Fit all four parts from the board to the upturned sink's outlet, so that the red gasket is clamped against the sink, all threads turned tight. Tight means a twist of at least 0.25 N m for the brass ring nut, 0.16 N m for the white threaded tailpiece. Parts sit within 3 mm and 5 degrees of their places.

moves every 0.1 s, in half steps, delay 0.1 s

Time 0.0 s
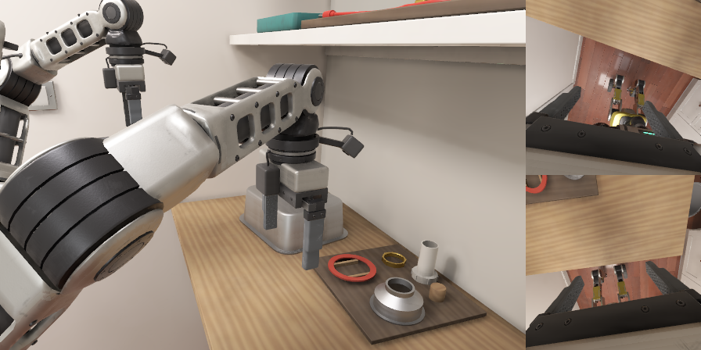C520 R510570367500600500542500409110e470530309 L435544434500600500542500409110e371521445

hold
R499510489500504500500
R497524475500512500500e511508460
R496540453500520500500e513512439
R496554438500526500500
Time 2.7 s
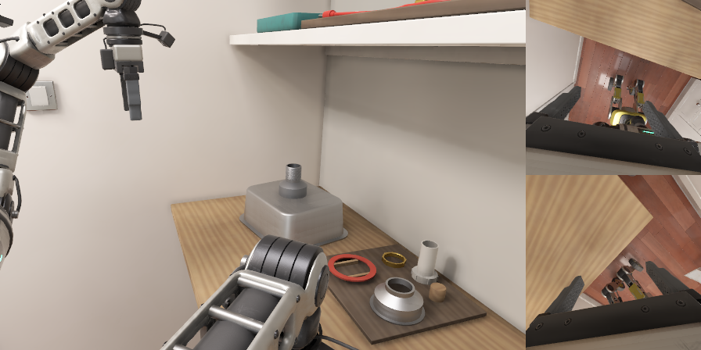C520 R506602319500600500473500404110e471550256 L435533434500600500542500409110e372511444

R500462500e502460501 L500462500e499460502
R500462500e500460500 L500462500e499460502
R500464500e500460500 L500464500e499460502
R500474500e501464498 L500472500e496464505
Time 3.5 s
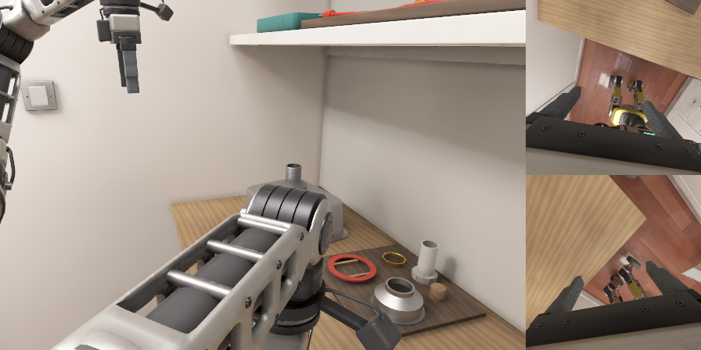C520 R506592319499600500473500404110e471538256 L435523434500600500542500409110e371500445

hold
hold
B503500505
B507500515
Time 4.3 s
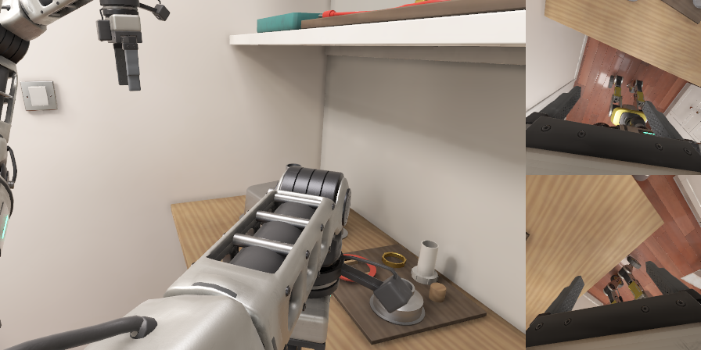C520 R514592333500600500482500402110e482538265 L432523441500600500550500413110e369500446

L500502503 B529501560
B531502566
L498500501 B534503571
B536503575
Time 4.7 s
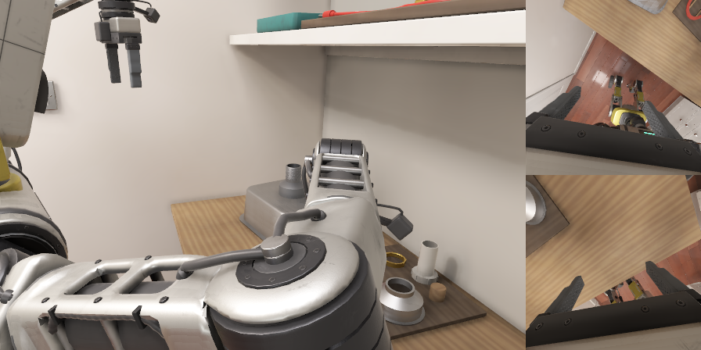C520 R526592366499600500501500400110e507538291 L425523456500600500566500425110e362500448

B536502577
B536502577
B536503576
R499500503 B536503574
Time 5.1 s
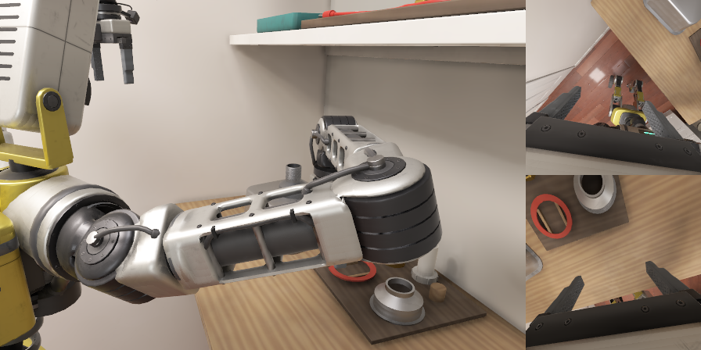C520 R532592413499600500528500404110e535538341 L410523473500600500583500445110e350500448

R499500503 B534502570
B531502565
B527502559
R500498498 B524501552
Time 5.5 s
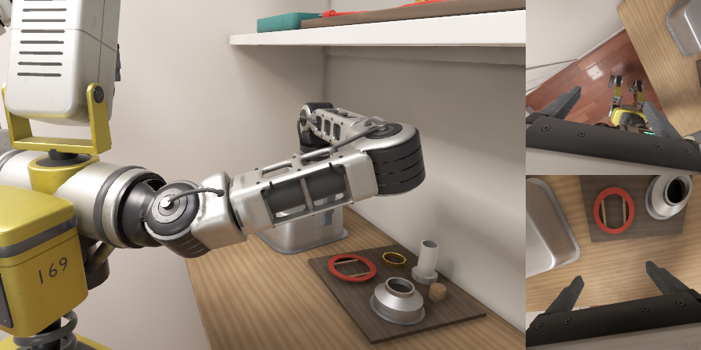C520 R527592449499600500547500412110e545538380 L396523483500600500593500463110e342500447

B521501543
R502500498 B516500533
L502500500 B511500523
B506500514
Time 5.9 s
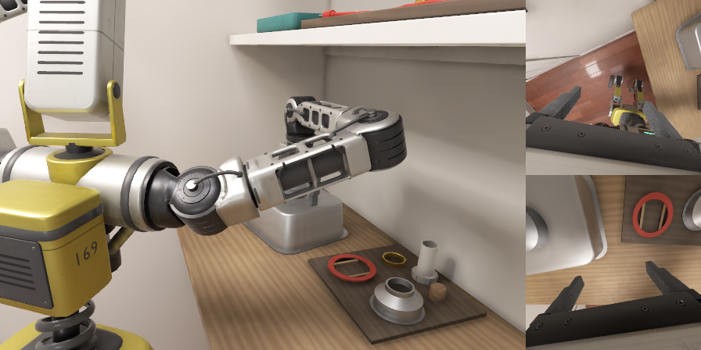C520 R522592467500600499556500417110e547538397 L388523487500600500596500473110e339500446

R502500496
hold
hold
hold
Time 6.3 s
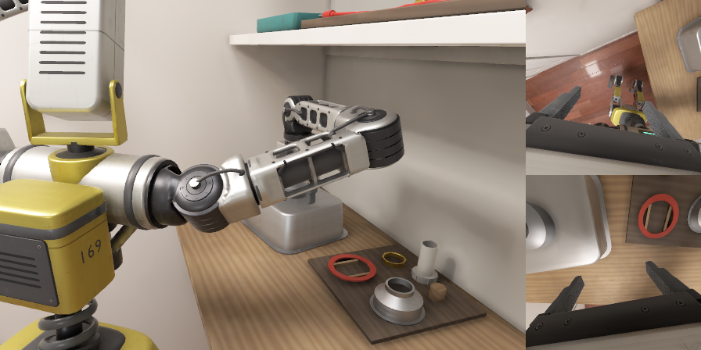C520 R522592468500600500557500418110e548538401 L388523487500600500597500474110e338500445

hold
E495501
E477506
E447514
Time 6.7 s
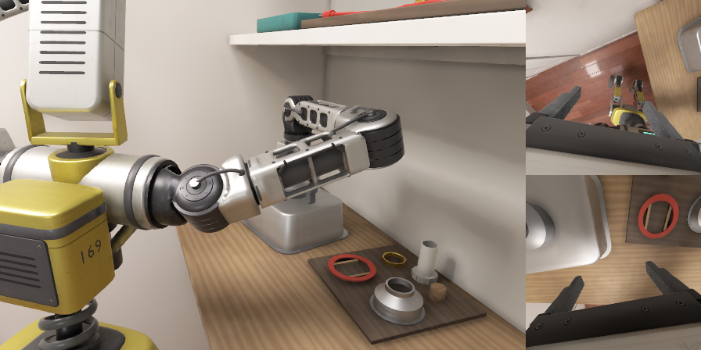C520 R522592469500600500557500418110e548538401 L387523487500600500597500474110e338500445

E414522
E385529
E366534
E360536
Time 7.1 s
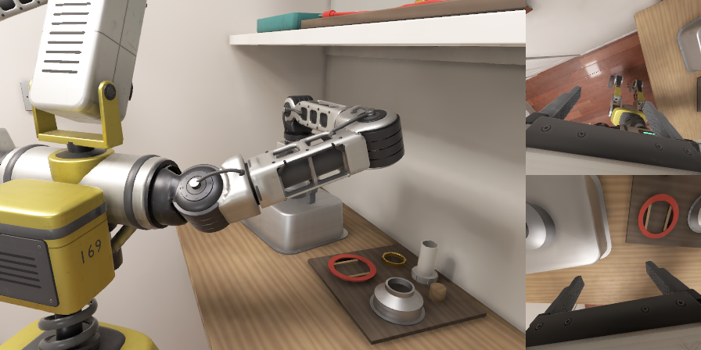C520 R522592469500600500557500418110e548538401 L387523487500600500597500474110e338500445

E367534
E386529
E416521
E451512
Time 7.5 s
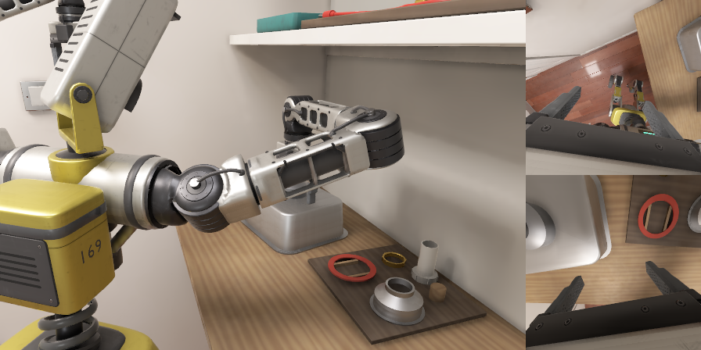C520 R522592469500600500557500418110e548538401 L387523487500600500597500474110e338500445

hold
hold
hold
hold
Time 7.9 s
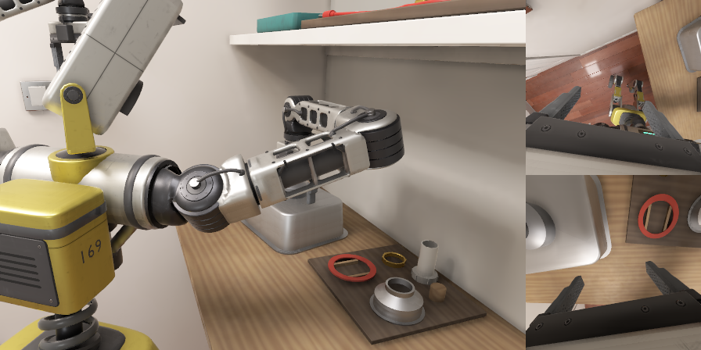C520 R522592469500600500557500418110e548538401 L387523487500600500597500474110e338500445

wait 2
R516510490500504500490
R533520479500510500471
R552530468500514500500
R566538460500516500483
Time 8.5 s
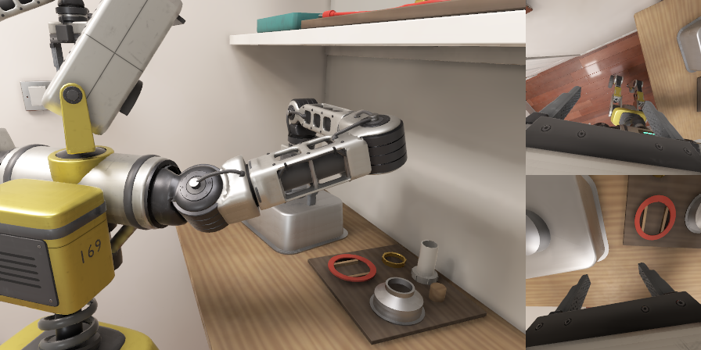C520 R527595465500600500553500415081e550543396 L387523487500600500597500474110e338500445

R572546456500518500500
R572550456501520498490
R568554459499520497500
R563560460498520499500
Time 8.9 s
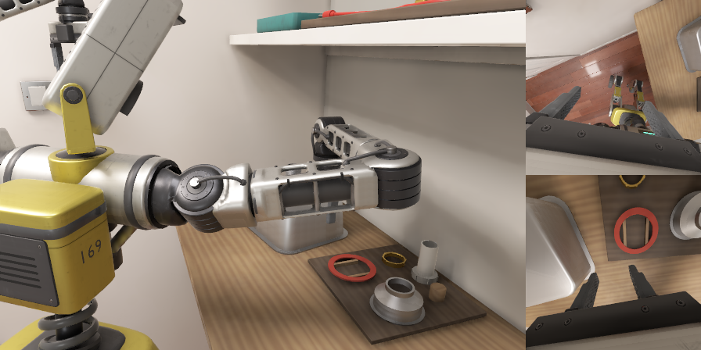C520 R541604457500600500542501409054e552552386 L387523487500600500597500474110e338500445

R559562465500520500500
R550558469500518500500
R536544478501512498500
R523530487501508498497
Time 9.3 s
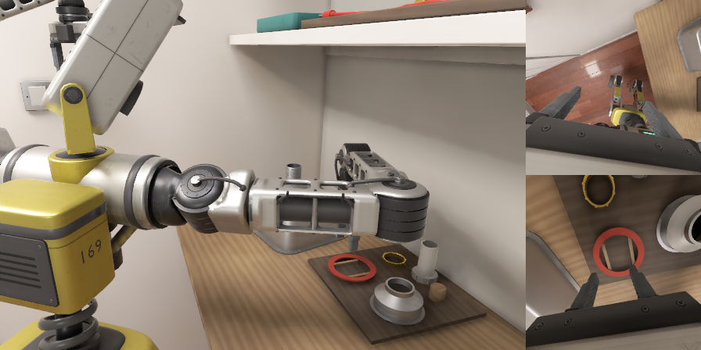C520 R554618448499600500527500404054e551561376 L388523487500600500597500474110e338500445

R513516493498504499497
hold
hold
hold
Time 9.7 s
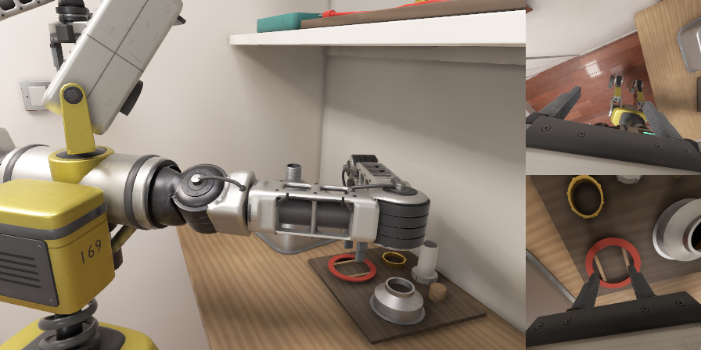C520 R557621447500600499524499403051e551562376 L387523487500600500597500474110e338500445

R500500500
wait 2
R500514500502500501500
R497528501
R500534500
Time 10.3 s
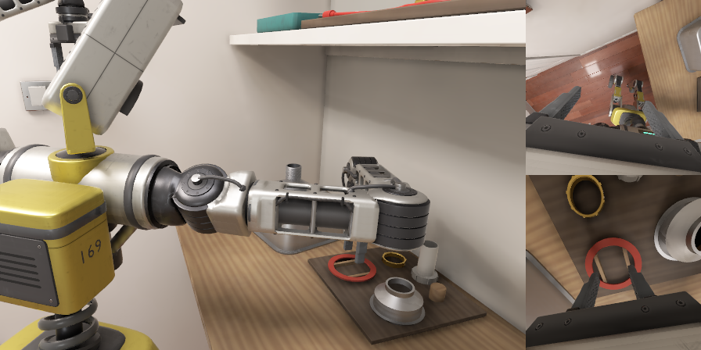C520 R557624447500600500524500403051e551562375 L387523487500600500597500474110e338500445

R500534500
R500528500
R500518500
R500510500
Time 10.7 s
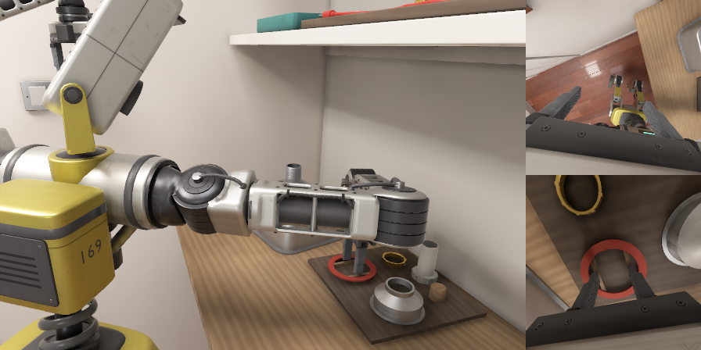C520 R557630447500600500524500403051e551562376 L387523487500600500597500474110e338500445

R500504500500500500518
hold
hold
hold
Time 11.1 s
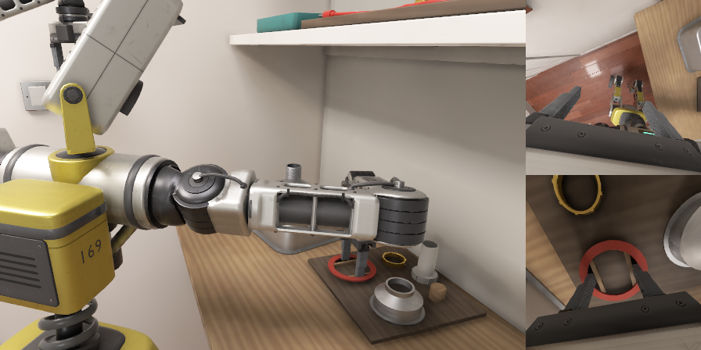C520 R557631447500600500524500403066e551562377 L387523487500600500597500474110e338500445

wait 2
R500478500
R499454502
R495432511
R489418521
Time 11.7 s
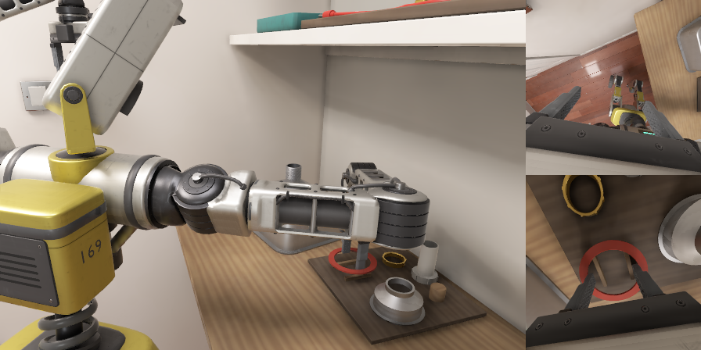C520 R556622448500600500524500403066e551561376 L387523487500600500597500474110e338500445

R480418539
R472426555
R468436567
R465442572
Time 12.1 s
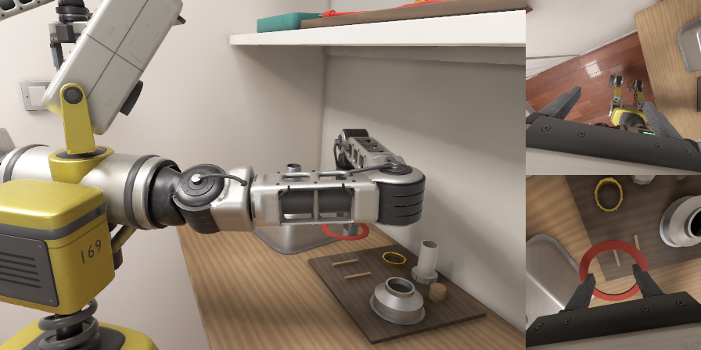C520 R551607457500600500524500403066e552556383 L387523487500600500597500474110e338500445

R463446576
R462448577
R462450577
R462452577
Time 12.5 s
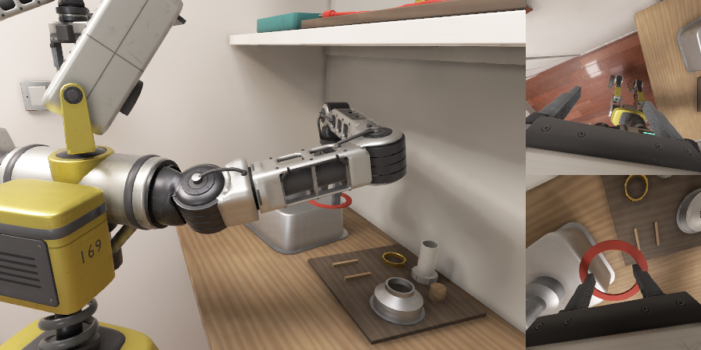C520 R542593477500600500524500403066e549543405 L387523487500600500597500474110e338500445

R462456579
R461460581
R459468585
R456478585500498500500e444476583
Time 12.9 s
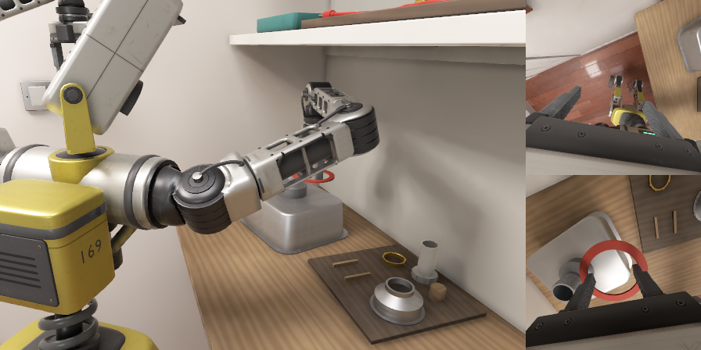C520 R533584495500600500524500403066e540537423 L387523487500600500597500474110e338500445

R459486585e437480580
R462492577
R473496558503500499500
R483498536
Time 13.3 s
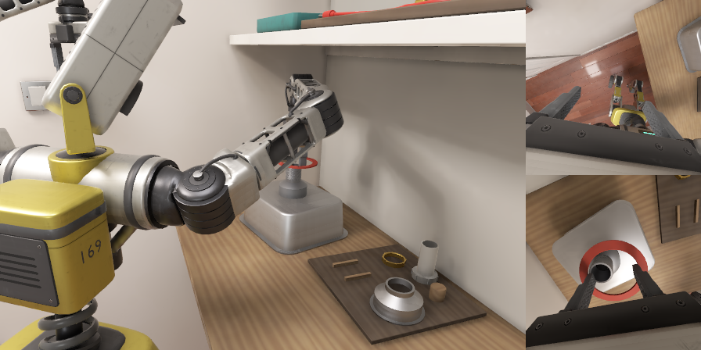C520 R525582511500600500525500403066e527535440 L387523488500600500597500474110e338500445

R493500519
hold
R501500503
hold
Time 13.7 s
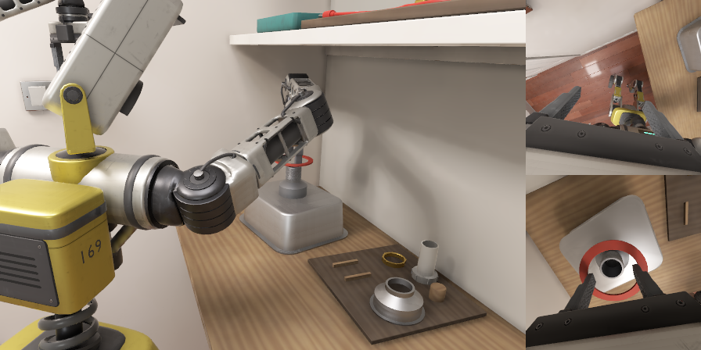C520 R524582514500600500525500403066e524535442 L387523487500600500597500474110e338500445

hold
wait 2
R501522503
R501548503
R501564503
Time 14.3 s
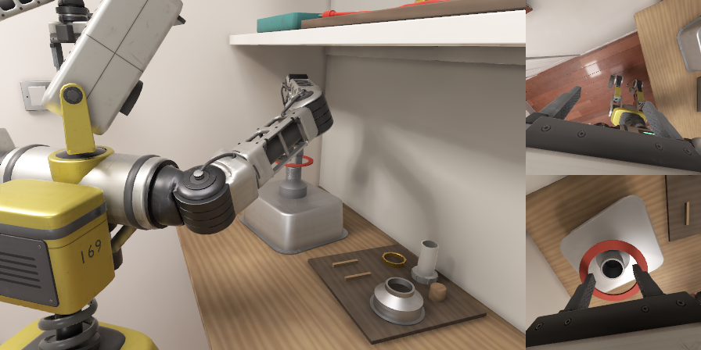C520 R524584514500600501525501403066e525536442 L387523487500600500597500474110e338500445

R502566501
R500552500
R500532500
R500514500
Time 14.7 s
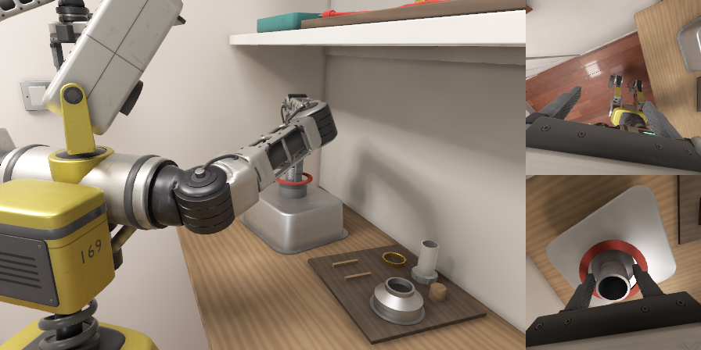C520 R524597514500600500525500403066e527542442 L388523487500600500597500474110e338500445

R500504500
hold
R500500500500500500495
hold
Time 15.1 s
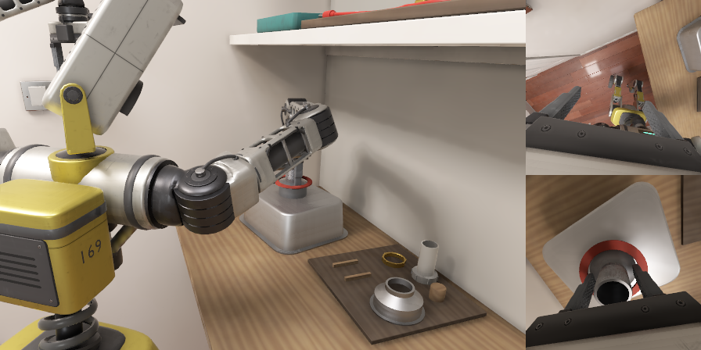C520 R524599514500600500525500403061e528543442 L387523487500600500597500474110e338500445

hold
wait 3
R500500500500500500531
hold
hold
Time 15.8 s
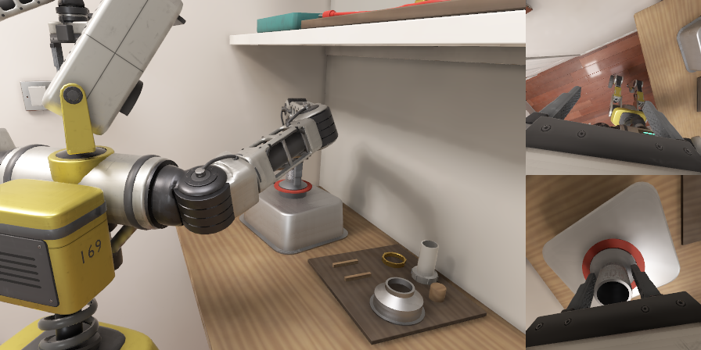C520 R524599514500600500525500403087e528543442 L387523487500600500597500474110e338500445

hold
R500508500
R498522499
R498532499
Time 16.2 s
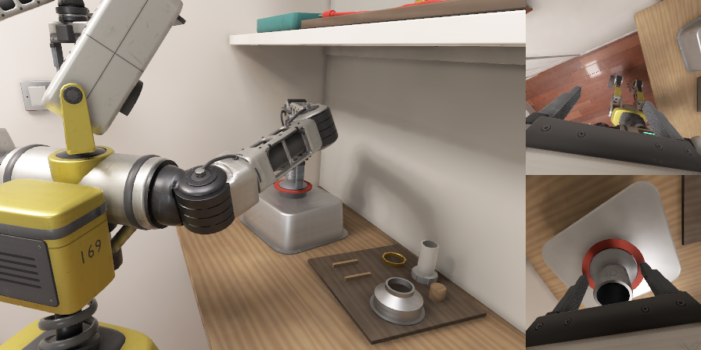C520 R524601514500600500525500403092e528543442 L387523487500600500597500474110e338500445

R500532500
R502538501
R502546501
R501540498
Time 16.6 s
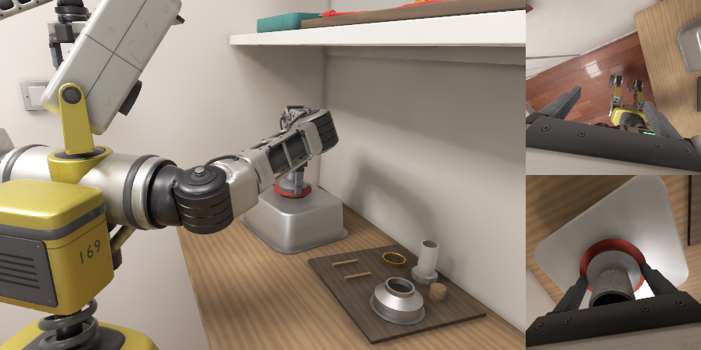C520 R524606515500600501525501403092e528545442 L387523487500600500597500474110e338500445

hold
hold
hold
R501490498
R501462498
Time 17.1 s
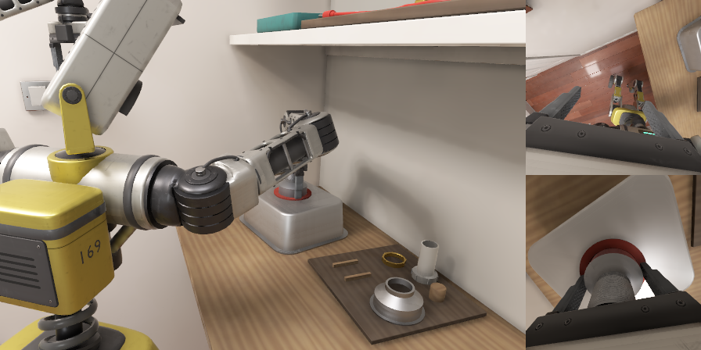C520 R524608515500600501525501403092e529546442 L387523487500600500597500474110e338500445

R499422502e488460496
R499402497
R509404482500502500500
R518420464498504499505
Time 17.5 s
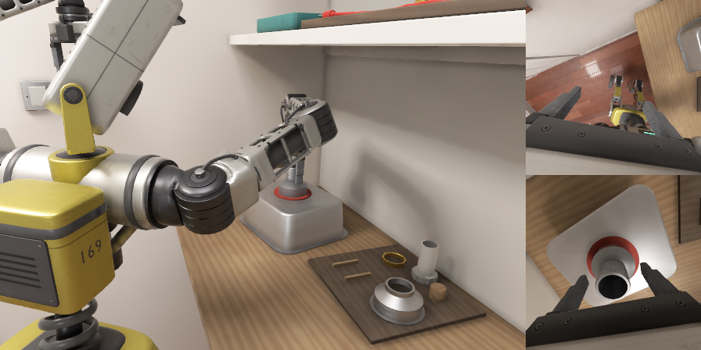C520 R524593514500600501525501403092e527540442 L387523487500600500597500474110e339500445

R533456436500508500500
R542492414500510500503
R549514404499512502500
R549520404499512502500
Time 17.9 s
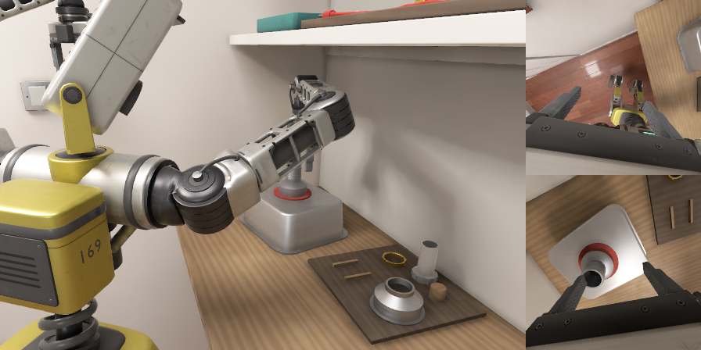C520 R532583498500600501519501402100e539535424 L387523487500600500597500474110e338500445

R546528407498510499500
R545534408498510499503e539526410
R545536408499512502500e533532409
R545538408499512502500
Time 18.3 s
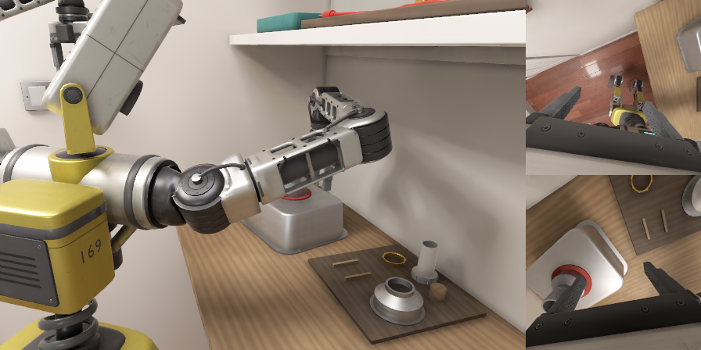C520 R541589480500600501512500401103e547540408 L387523487500600500597500474110e338500445

R545538408498512499500
R545538408498510499500
R544538410498510499500
R546538411500512500504
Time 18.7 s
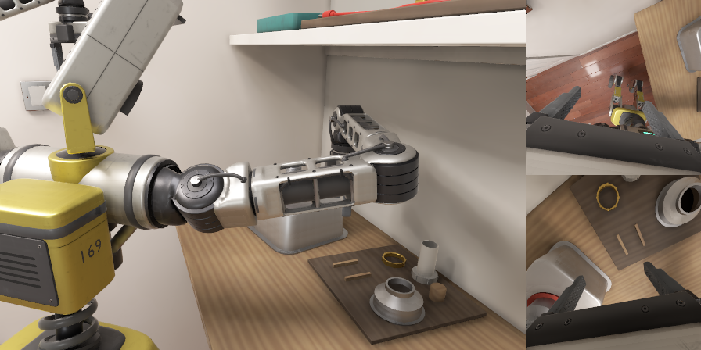C520 R551597459500600500503500400103e552551387 L387523487500600500597500474110e338500445

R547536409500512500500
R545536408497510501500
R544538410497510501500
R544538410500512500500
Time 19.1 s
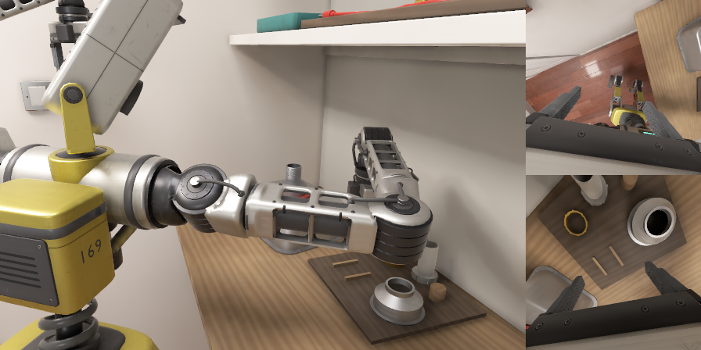C520 R562607437500600500493500400107e548569365 L387523487500600500597500474110e338500445

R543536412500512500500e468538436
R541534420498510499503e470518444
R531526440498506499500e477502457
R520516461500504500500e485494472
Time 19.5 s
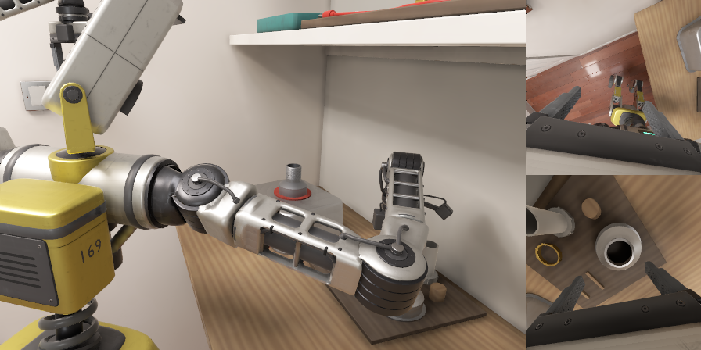C520 R571614418500600500485500401110e541574353 L387523487500600500597500474110e338500445

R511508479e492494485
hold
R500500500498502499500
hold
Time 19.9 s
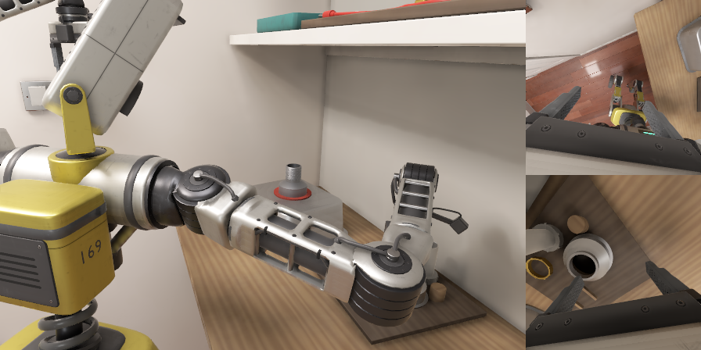C520 R573616414499600500484500401110e540573351 L387523487500600500597500474110e339500445

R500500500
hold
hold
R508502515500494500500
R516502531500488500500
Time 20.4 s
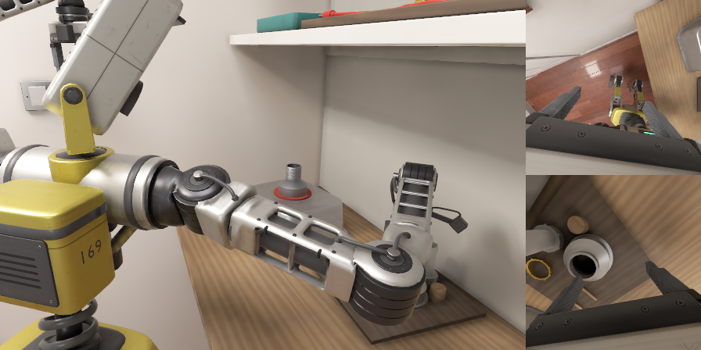C520 R574616414500600500483500401110e541573352 L387523487500600500597500474110e339500445

R523500543500486500500
R525500547500484500500
R523502539501488498500
R515500528501492498500
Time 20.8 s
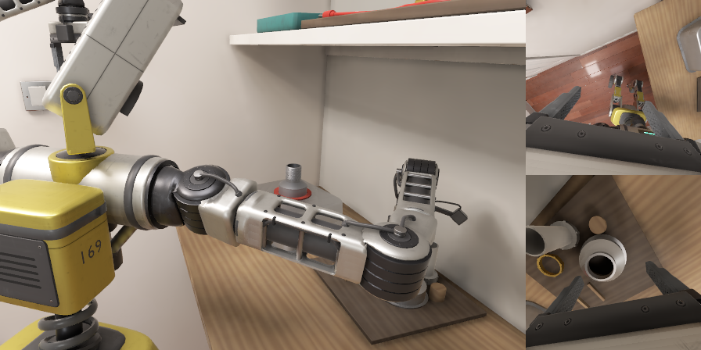C520 R578616423500600500493499400110e545569359 L387523487500600500597500474110e339500445

R508500515
R503500504500498500500
R500500500
R500500500
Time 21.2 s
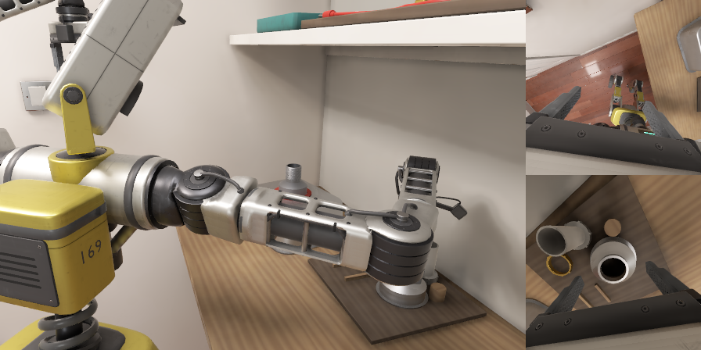C520 R580616426500600500498500400110e547567363 L387523487500600500597500474110e339500445

hold
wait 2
R500520500
R500542500
R502554501
